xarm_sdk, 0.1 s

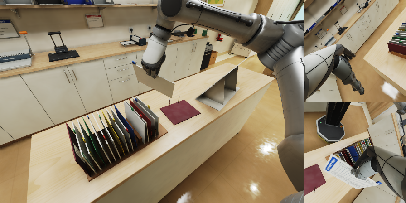R 614 -150 345, 47 -13 -87, -58 70 -41, 0, tips 18 44 133, 18 57 135, 7 49 68, -11 47 60. L 430 499 378, 0 0 -100, -100 -1 0, 104, tips 9 10 133, 25 -112 135, 6 -113 135, -11 -113 131. Base. Head -14 38. Camera 139 -20 587, 76 -19 -62, -24 -97 0
right.set_servo_cartesian([614.5, -150.3, 345.4, -154.6, 14.7, -133.4])
right.set_gripper_position(0)
right.move_thumb(17.6, 44.3, 133.3)
right.move_index(18.1, 57.3, 134.8)
right.move_middle(7.0, 48.7, 67.9)
right.move_ring(-10.8, 46.8, 60.4)
left.set_servo_cartesian([429.7, 499.2, 378.1, 179.8, -0.2, -89.7])
left.set_gripper_position(850)
left.move_thumb(8.8, 10.0, 133.1)
left.move_index(24.9, -112.4, 134.9)
left.move_middle(6.5, -112.6, 135.3)
left.move_ring(-11.3, -113.2, 131.3)
base.move(0.0, 0.0, 0.0)
head.move(-13.9, 37.9)

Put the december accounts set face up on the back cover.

right.set_servo_cartesian([621.6, -203.0, 323.4, -141.6, 16.8, -121.4])
right.set_gripper_position(3)
right.move_thumb(22.6, 82.3, 111.3)
right.move_index(25.9, 19.6, 110.0)
right.move_middle(7.0, 48.7, 67.8)
right.move_ring(-10.8, 46.1, 60.8)
left.set_servo_cartesian([429.3, 499.8, 377.6, 179.8, -0.1, -89.7])
base.move(0.1, 0.1, 0.0)
